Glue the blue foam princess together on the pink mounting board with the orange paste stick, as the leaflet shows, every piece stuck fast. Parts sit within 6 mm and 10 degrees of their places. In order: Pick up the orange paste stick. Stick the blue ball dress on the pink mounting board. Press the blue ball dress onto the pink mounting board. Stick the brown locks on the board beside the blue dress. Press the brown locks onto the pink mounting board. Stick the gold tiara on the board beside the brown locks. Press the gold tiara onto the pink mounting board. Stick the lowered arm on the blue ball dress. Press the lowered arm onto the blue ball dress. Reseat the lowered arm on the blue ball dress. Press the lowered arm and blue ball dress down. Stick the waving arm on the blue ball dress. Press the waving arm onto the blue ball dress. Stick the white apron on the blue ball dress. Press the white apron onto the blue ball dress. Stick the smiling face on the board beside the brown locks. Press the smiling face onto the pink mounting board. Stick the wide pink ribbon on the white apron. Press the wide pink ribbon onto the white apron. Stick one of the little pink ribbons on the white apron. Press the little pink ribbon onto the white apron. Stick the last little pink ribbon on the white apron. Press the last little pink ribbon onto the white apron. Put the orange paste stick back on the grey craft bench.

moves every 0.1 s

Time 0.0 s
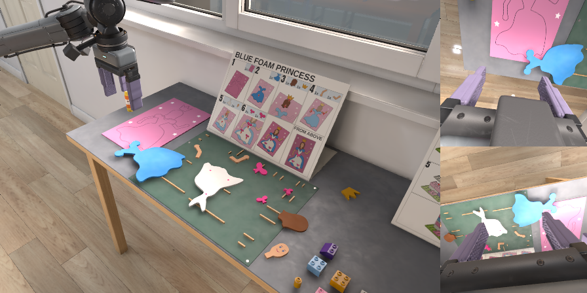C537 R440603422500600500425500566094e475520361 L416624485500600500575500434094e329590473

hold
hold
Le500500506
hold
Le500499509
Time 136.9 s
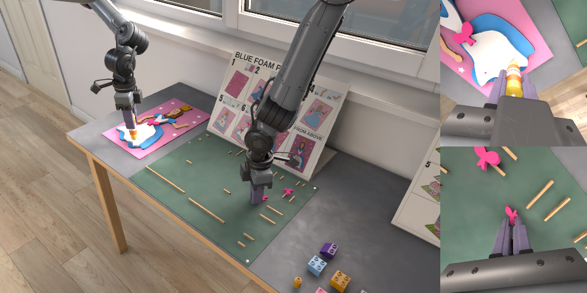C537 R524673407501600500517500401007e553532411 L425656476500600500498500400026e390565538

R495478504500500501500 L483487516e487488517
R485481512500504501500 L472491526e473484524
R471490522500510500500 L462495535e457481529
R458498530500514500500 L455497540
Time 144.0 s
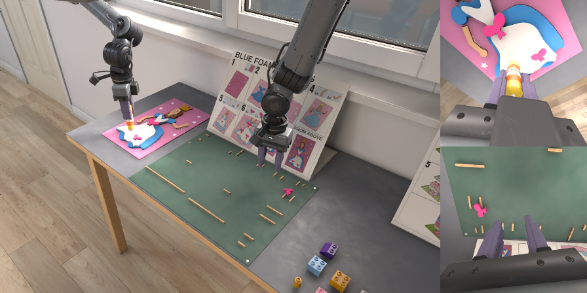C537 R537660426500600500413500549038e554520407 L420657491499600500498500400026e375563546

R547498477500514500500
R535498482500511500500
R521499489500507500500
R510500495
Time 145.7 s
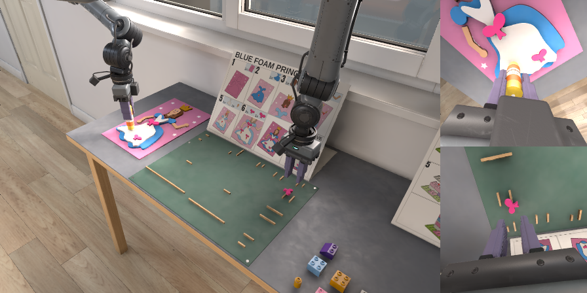C537 R551665419499600499425500566024e554521407 L420657491500600500498500400026e374563546

R500524498499508502500 L490503504
R499517499499504501500 L489503506
R500512500 L492503506
R500509501 L494503505
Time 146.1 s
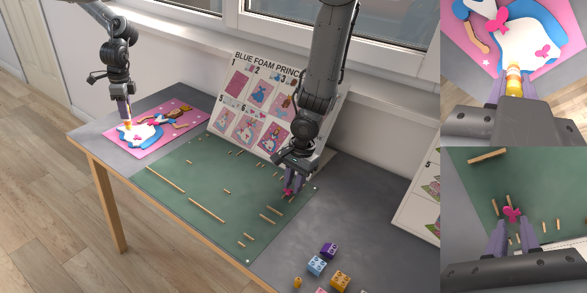C537 R551673419497600498430499572024e550530404 L417657492500600499498499400026e371562547

R499505500500500500500 L495503501501500501500
L497503496
L496503493
L495503491
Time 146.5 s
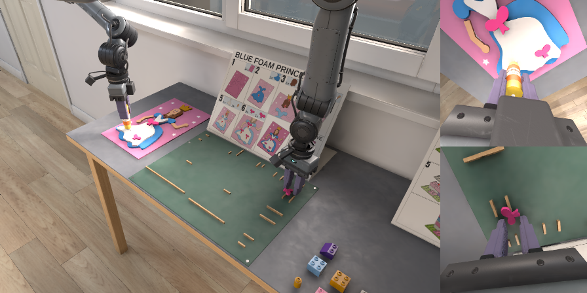C537 R551675419497600498430499572024e550531404 L416657492500600501498501400026e371563546

L496503493
L497503496
hold
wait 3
R500500498
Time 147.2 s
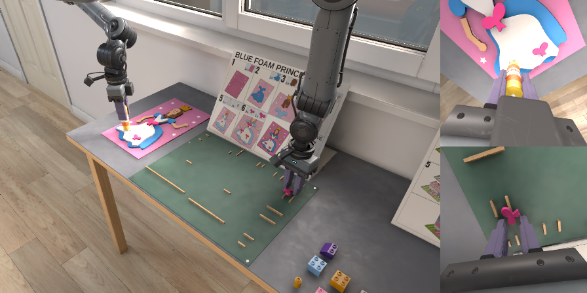C537 R551675419497600498430499572024e550531404 L416657491500600501498501400026e371564546

hold
hold
hold
R500491499
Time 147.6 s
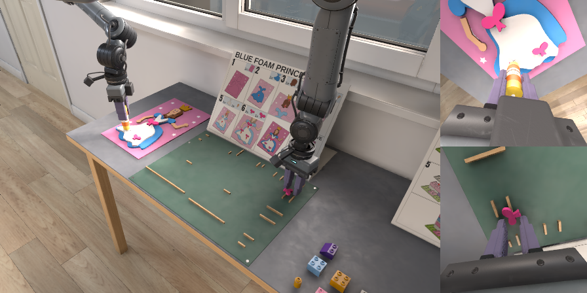C537 R551674419497600498431499572024e550531404 L416657491500600501498501400026e371564546

R499484499500498500497
R499486500500488500500
R497491500500477500500
R496495501500466500500
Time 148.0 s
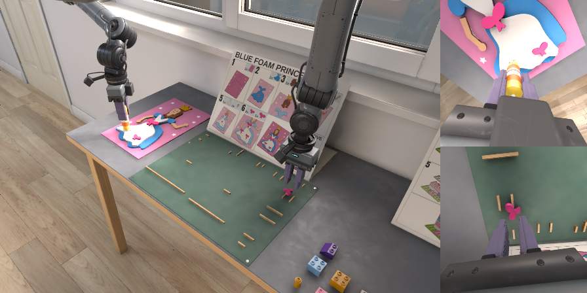C537 R550669419497600497415499553021e552525405 L416657490500600501498501400026e371564546

R497497500500458500500
R496497501500455500500
R496497501500455500500
R496498501499455500500
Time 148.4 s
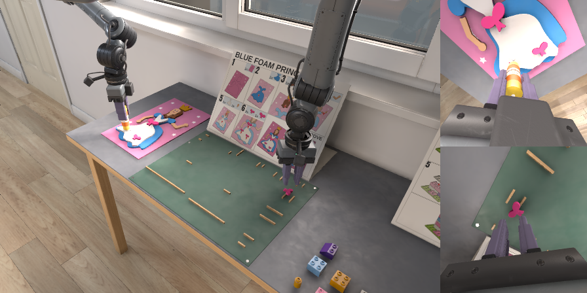C537 R549668419500600496401499488021e553524406 L416657490500600501498501400026e371564546

R495498500499455500500
R496498501500455500500
R497499501500456501500
R496500500499462503500
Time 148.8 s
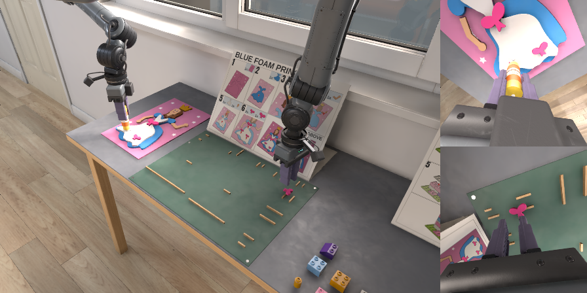C537 R547667420501600496430498429021e553523406 L416657490500600501498501400026e371564546

R495501498497472506500
R494505497493485512500
R493507496489495516500
R493507496490500514500
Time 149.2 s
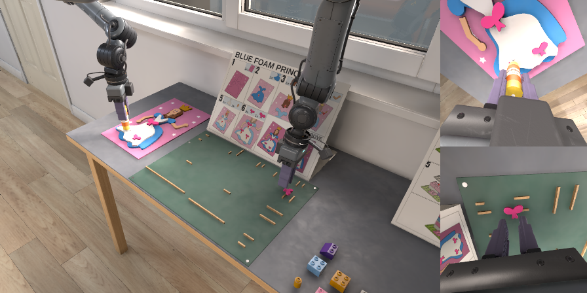C537 R545669419485598484447479418021e552528407 L416657490500600500498500400026e371564546

R495507496493501510500
R496509496
R497510498
hold
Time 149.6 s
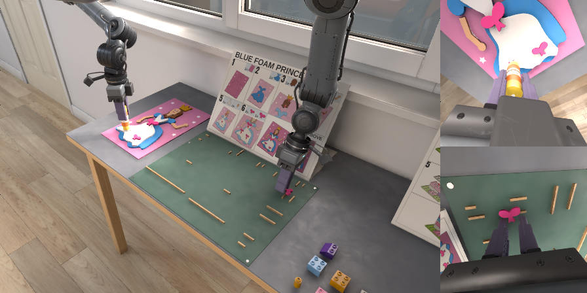C537 R543673418478596480448472419021e550535407 L416657490500600500498500400026e371564546

R499502499
hold
hold
R500500500500500500485
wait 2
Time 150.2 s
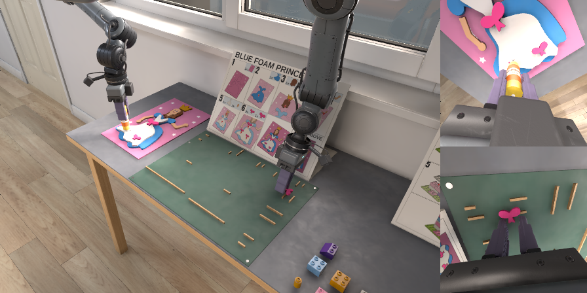C537 R543673418478596480448472419017e550536407 L416657490500600500498500400026e371564546

hold
hold
hold
R500497500 L498499499
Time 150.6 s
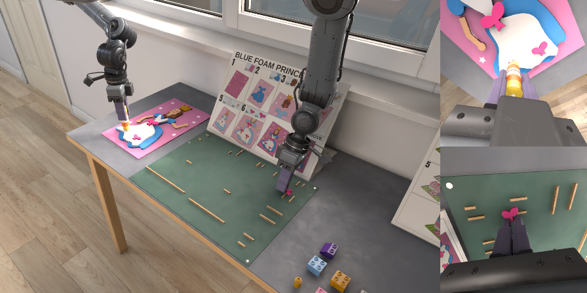C537 R543673418478596480448472419006e550536407 L416657490500600500498500400026e371564546

R501493501 L498491500e503495504
R503491501502500498500 L493486506
R504491503506500494500 L483488516
R502491503509500490500 L471492526
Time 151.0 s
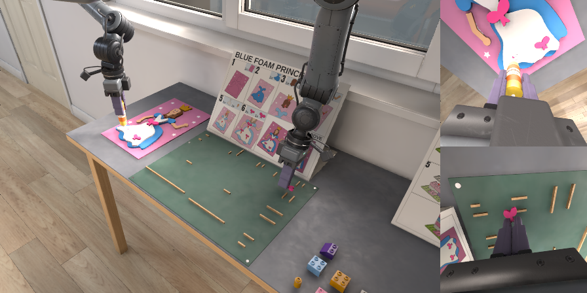C537 R544669418483597484447477418005e552530407 L412653493500600500498500400026e368560549

R501490503511500488500 L461495534
R502490503511500489500 L457496539e440470515
R502493503508500492500 L456496541e438466510
R502496502504500495500 L456497541e438466502
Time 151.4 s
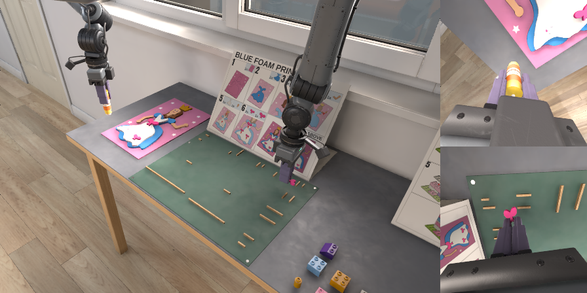C537 R545665420498600498445497416005e553522407 L394651510499600500498500400026e343548555

R500499501502500498500 L456497540e440467495
R500500499 L457497538e440473486
L459497537e444479479
L466498530
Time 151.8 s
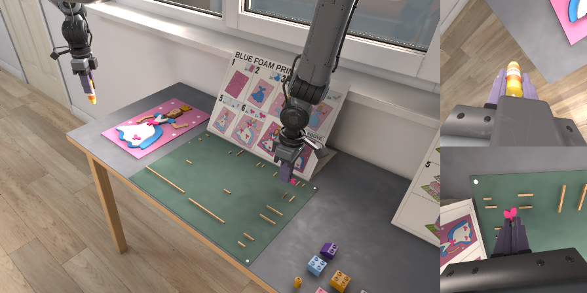C537 R545665420500600500445500416005e553521407 L375649527500600500498500400026e317536550

L478498521
L489499511
L496500505
hold
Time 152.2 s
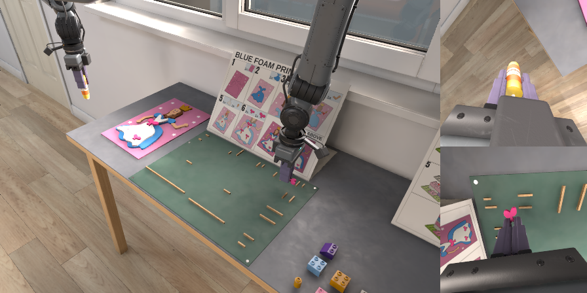C537 R545665420500600500445500416005e553521406 L369649533500600500498500400026e310532546

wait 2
L500500499
hold
R500500501
hold
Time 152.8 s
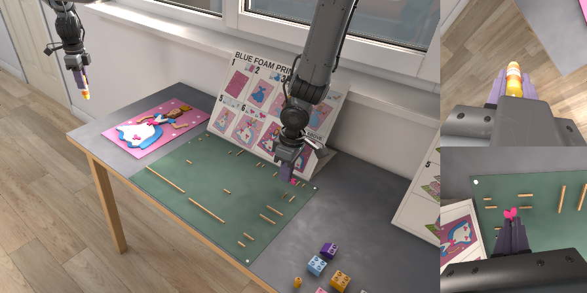C537 R545665420500600500445500416005e553521407 L369649533500600500498500400026e310532547

hold
hold
R493500504500498500500
R485500508500496500500
R471501515500492500500 L499500500
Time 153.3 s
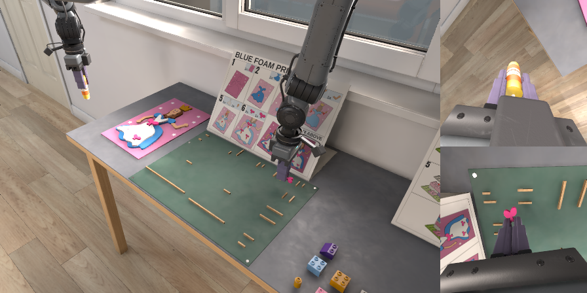C537 R542665422500600500448500415005e553522406 L369649533500600500498500400026e310532547

R459501521500488500500
R451501525500485500500
R448501527500484500500
R448501527500484500500
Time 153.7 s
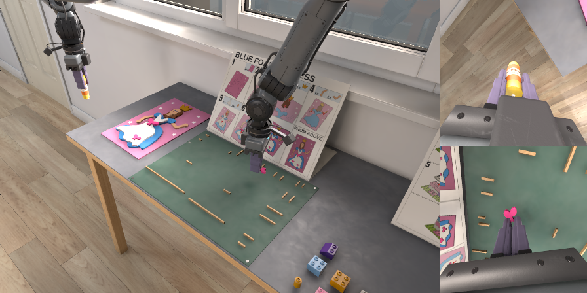C537 R525665431500600500464500407005e551530405 L368649533499600500498500400026e310532546

R447501527500485500500
R447501526500485500500
R447501527500484500500
R447501527500484500500
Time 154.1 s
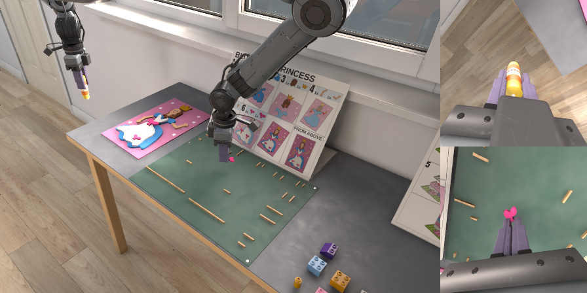C537 R499666444500600500491500400005e545545404 L368649532499600500498500400026e310532546

R448501527500484500500
R447500527500484500500
R447500527500485500500e474542517
R447501527500485500500
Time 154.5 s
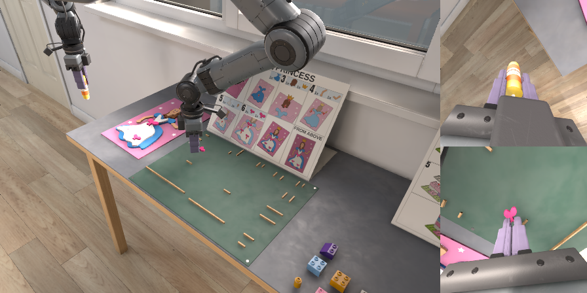C537 R476666456500600500515500401005e534564409 L368649532499600500498500400026e310532546

R448501527500484500500
R447501526500484501500
R447501527500484500500
R447501527500485500500
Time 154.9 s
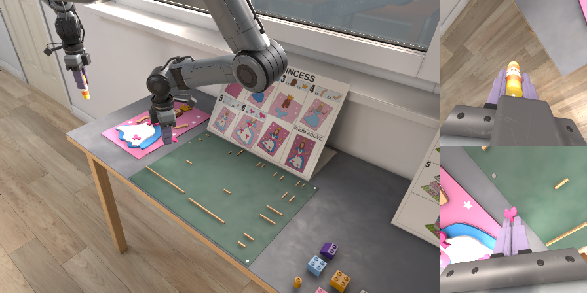C537 R452667468500600500538500408005e518580419 L368649532499600500498500400026e310532546

R447500527499485500500
R448500526499484500500
R448501526500484500500
R451500526501485500500
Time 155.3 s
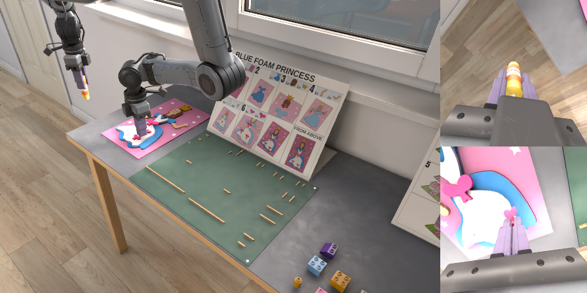C537 R432667478500600499557499418005e497591431 L368649532499600500498500400026e310532546

R455500523500487501500
R467500516500490501500
R480500510500494500500
R492500504
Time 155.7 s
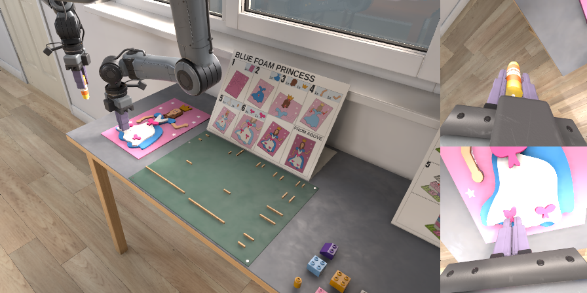C537 R415667487500600499571500429005e484594442 L368649533499600500498500400026e310532546

R498500501
hold
hold
R498504502501503500500
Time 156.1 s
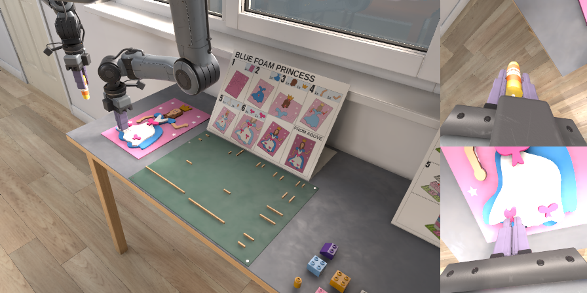C537 R414667488500600499571499430005e484594442 L368649533500600500498500400026e310532546

R497509503501505500500
R498510502
R499508501500502501512
R500504500
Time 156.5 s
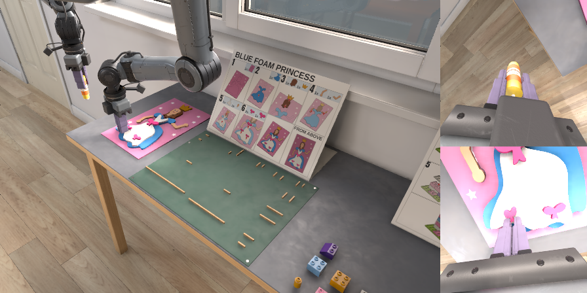C537 R413671488500600500567500426005e485593446 L368649533499600500498500400026e310532546

R501501500500500500500
hold
hold
hold
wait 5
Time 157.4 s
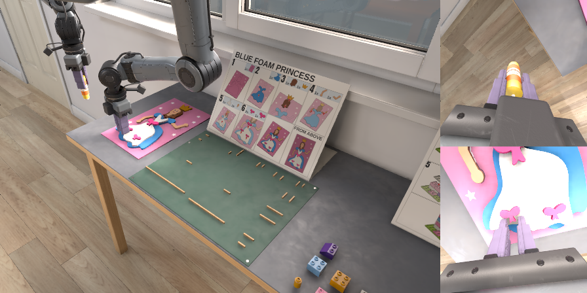C537 R413671488500600500567500426017e485593446 L368649533500600500498500400026e310532546

R501495500
R503491501
R511493502
R518499503
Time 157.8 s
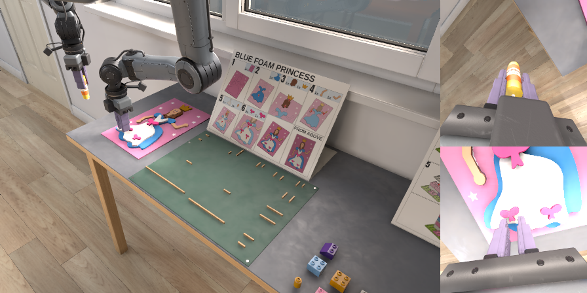C537 R415668489500600500567500426017e485593444 L368649533499600500498500400026e310532546

R515504503 L501500500
R507507501
R501505500
hold
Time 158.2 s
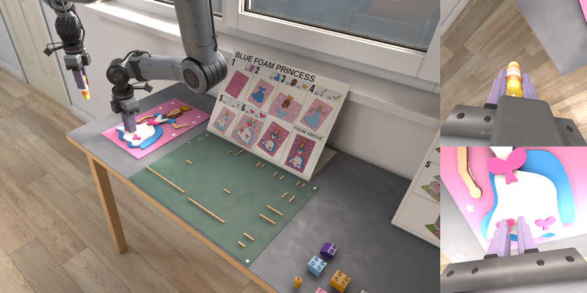C537 R419670490500600500567500426017e488593444 L369649532500600500498500400026e310532546

R500502500
hold
R500501500 L500499500
R500494500 L501493500
R501486500500501501540 L504488499498501499500
R503482501498506509540 L511490494493505495500
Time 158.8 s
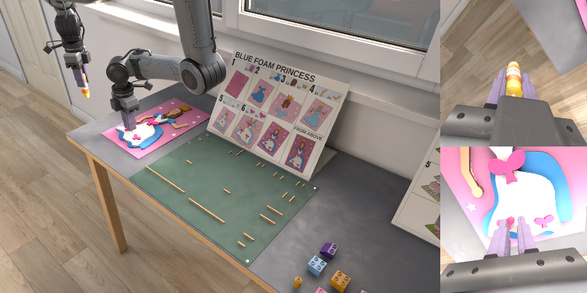C537 R419667490499600500567501426017e487593441 L369646532500600499498499400026e310531546

R507483502495512517540 L518494489488509490500
R512485503494515522540 L526496486484512485500
R513486504495517524528 L530495484481513482500
R514486505495518525500e492498480 L532495484481512479500e504502502
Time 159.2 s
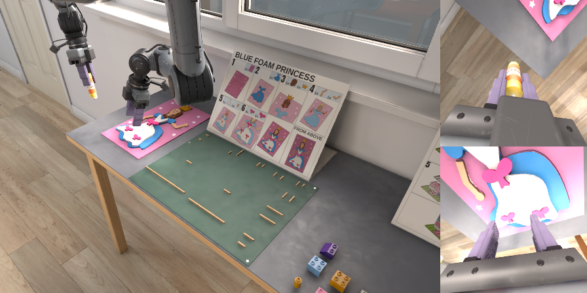C537 R423660491468595497547513413058e481593424 L379644526518595475479479405026e309531546

R515484505494518525500e513497492 L533495484483510477500e505505502
R515483505494517525500e533495496 L533494485484508475500e504509500
R515483507495517526500e542492495 L533493485485506473500e504513498
R515482507495517527500e542490493 L533493485488503472500e504517496
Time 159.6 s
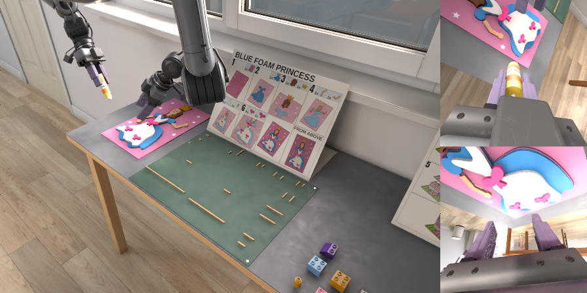C537 R430653493435576503516518403062e492591421 L394641520544574450457468416026e311534546

R516481507496516527500e540488491 L532493486490501471500e504520494
R517481508497516527500e534487491 L532492487491498470500e504524492
R518480509497515528500e520491492 L532491488493495470500
R519479509498514528500e512494494 L531492489495491471500
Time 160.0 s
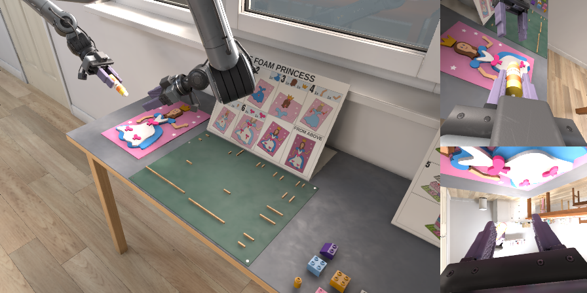C537 R437644497412544518487512402062e505586417 L408638514571541443446479418026e313544543

R519480508499513528500e510495498 L531492490497488472500
R518481508500511527500e508497503 L529493491499486474500
R515484507501509524500e508498507 L525494493500486477500
R503489508501506516500e502501507 L517496496501488484500
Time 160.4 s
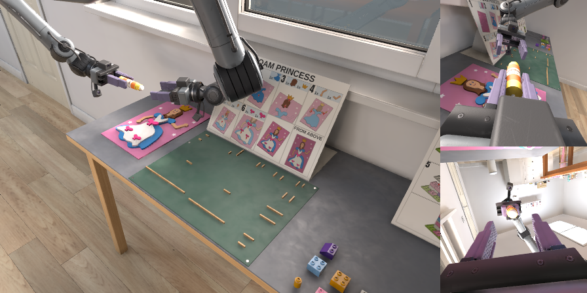C537 R445635500406508533467502406062e509585418 L421634510590508457457496410026e315559534

R491494509500503508500 L511497497501492490500
R479498511500501504500 L504499499500496495500
R472499512
R468500512 L500500500
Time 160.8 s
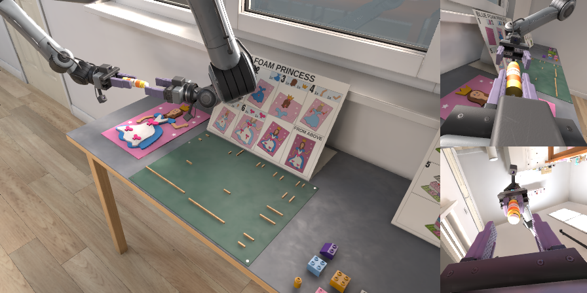C537 R437634504406500535465500406062e505587421 L423634510593499464464500407026e316564529

R469500511
R475501509
R481500507500500500460
R490500504500501499460
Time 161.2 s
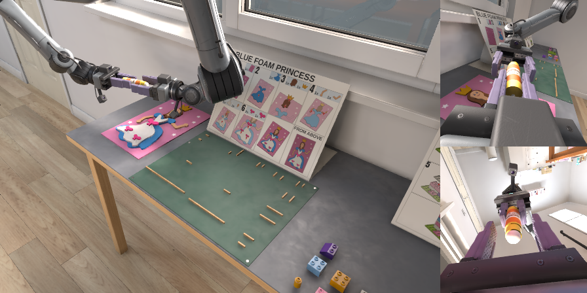C537 R426634508406500535465500406062e498590423 L423634509593500464464500407026e316564530

R497500501500500499460
R500501499500500500500
R501500500500500500465
hold
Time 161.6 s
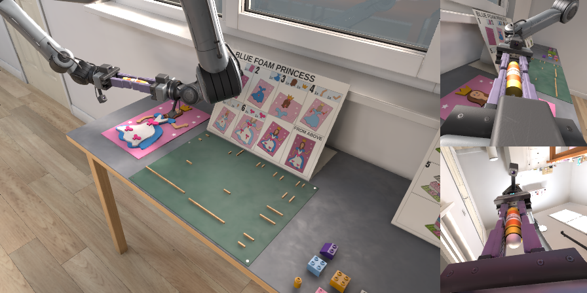C537 R425634509407500536464500407026e498590423 L423634509593500464464500407026e316564530

hold
hold
L500500500
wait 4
L500500501
hold
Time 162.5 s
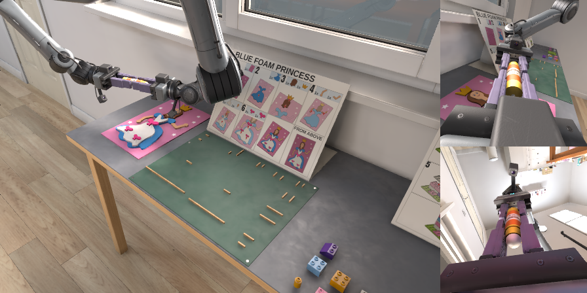C537 R425634509407500536464500407026e498590423 L423634509593499464464500407026e316564529

hold
hold
L500500500500500500529
hold
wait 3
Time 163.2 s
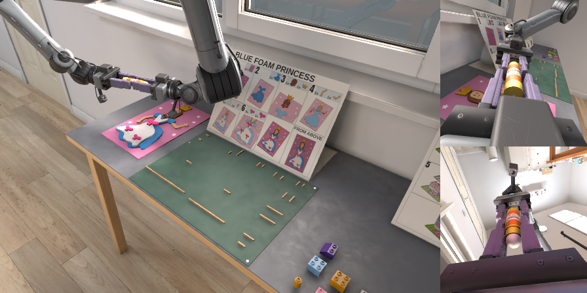C537 R425634509407500536464500407026e498590423 L423634510593499464464500407044e316564530

hold
hold
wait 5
L496500502
L488500505
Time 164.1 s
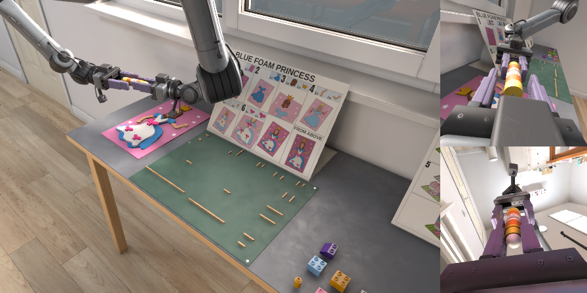C537 R426634509407500536464500407026e498590423 L423634510593499464464500407055e315563530

R499501501498499500500 L474499510
R497502502496497500500 L459498515
R494503504491493499500 L448496519
R491505506484488498500 L443494521
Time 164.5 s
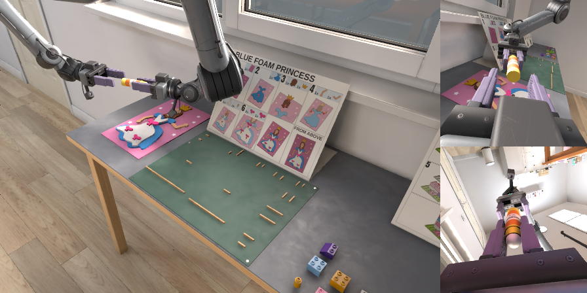C537 R424635509405503531469493405026e498590427 L407633516593500464464500407055e307557528

R489507508480485496500 L441493522500500500500
R487508510479483492500e510497551 L441492521
R487510510479483488500e516491556 L441492521
R490511510479485485500e515487557 L442492521
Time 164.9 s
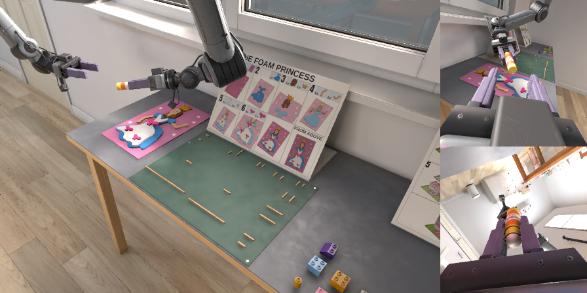C537 R419638513402520504490465407026e503589448 L380629525593500464464500407055e298547525

R491511509481487481500e511483555 L444492520
R490511509484489478500e505481554 L446493519
R490511511486492475500e498480551 L455494516
R492511512489494473500e492480548 L470496510
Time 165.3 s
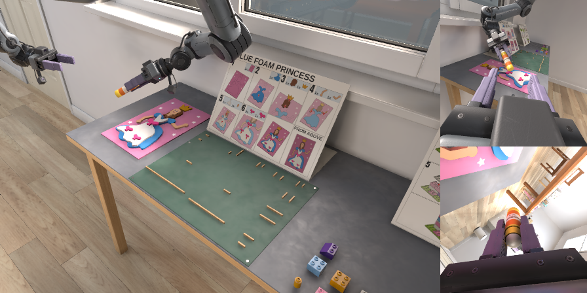C537 R414643517414548480489445417026e505581472 L357626534593500464464500407055e293543522

R493511512492496472500e488479545 L484498505
R494511512495498471500e482481540
R494510513498501471500e476484533
R494509513502503471500
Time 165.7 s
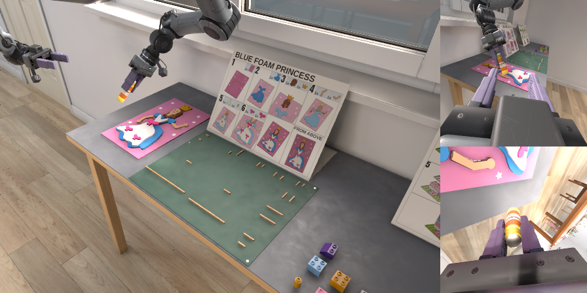C537 R412648523442577472468447421026e497573489 L353626535593500464464500407055e293543521

R495509513505504471500 L500500500
R495508514507505472500
R495507515510507473500
R496507514513508475500
